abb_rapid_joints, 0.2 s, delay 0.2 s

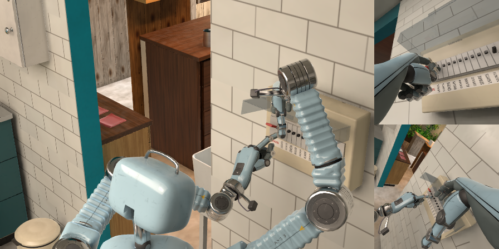R joints 14 130 50 77 -63 105 -159, 283 -327 1741, 0 0 -100, 100 0 0, 108, tips 16 23 126, 25 155 127, 7 155 127, -11 156 122, -28 156 103. L joints 105 11 -90 91 -19 -71 143, 497 -338 1509, 51 -77 -39, -53 8 -84, 0, tips 34 -119 85, 31 -160 131, 6 -62 69, -9 -58 62, -21 -58 57. Torso joints 647. Camera -1133 -183 2456, 89 6 -46, 5 -100 -2
T_ROB_R: MoveAbsJ [14.3,130.1,50.5,76.6,-62.6,105.0,-159.1], vmax, fine, tool0;
T_ROB_R: g_MoveTo 108.0;
T_ROB_R: Set_thumb [16.1,22.8,126.3];
T_ROB_R: Set_index [24.9,155.3,127.3];
T_ROB_R: Set_middle [6.5,155.1,127.3];
T_ROB_R: Set_ring [-11.4,155.8,122.5];
T_ROB_R: Set_little [-28.0,155.9,103.0];
T_ROB_L: MoveAbsJ [104.7,11.0,-90.1,91.3,-19.5,-71.1,143.5], vmax, fine, tool0;
T_ROB_L: g_MoveTo 0.0;
T_ROB_L: Set_thumb [34.4,-118.9,85.2];
T_ROB_L: Set_index [30.6,-159.7,131.2];
T_ROB_L: Set_middle [6.0,-62.4,69.2];
T_ROB_L: Set_ring [-9.4,-57.9,62.4];
T_ROB_L: Set_little [-21.4,-57.6,56.6];
Set_torso [647.4];

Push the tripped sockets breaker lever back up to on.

T_ROB_R: MoveAbsJ [14.1,130.3,50.5,76.4,-62.5,105.0,-159.2], vmax, fine, tool0;
T_ROB_L: MoveAbsJ [102.9,13.7,-92.9,100.3,-21.9,-78.0,143.6], vmax, fine, tool0;
T_ROB_L: Set_thumb [34.4,-118.8,85.3];
T_ROB_L: Set_index [34.7,-175.0,120.7];
T_ROB_L: Set_middle [6.0,-62.4,69.1];
T_ROB_L: Set_ring [-9.6,-58.0,62.4];
T_ROB_L: Set_little [-20.9,-57.8,57.1];
